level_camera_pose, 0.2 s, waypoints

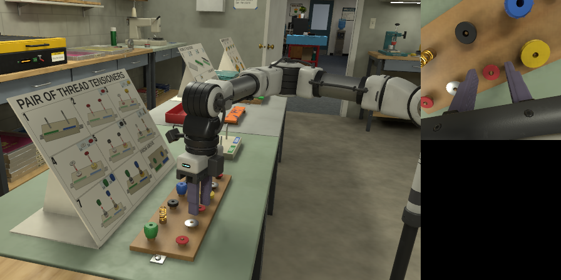R -11 370 672, -1 100 -1, 48 1 88, 38. Camera 399, 1 32 95, 100 -3 0
R497592418499600499548501588038

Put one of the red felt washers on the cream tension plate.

R497592418499600499548501588015
